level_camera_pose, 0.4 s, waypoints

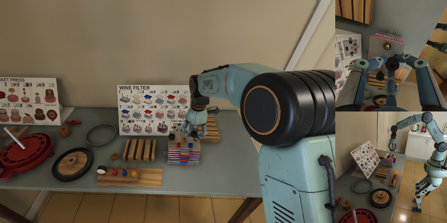R 121 530 486, 0 100 -1, -30 -1 -96, 25, tips 0 -18 146, 19 11 146, -18 11 147. Base. Head 1 40. Camera 1567, 0 64 77, 100 0 0
R530633371500600499470499404025t500500500i500500500m500500500 B500500500 E500500

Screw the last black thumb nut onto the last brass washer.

R533634374500600500487500401010t500509497i489495495m510493495
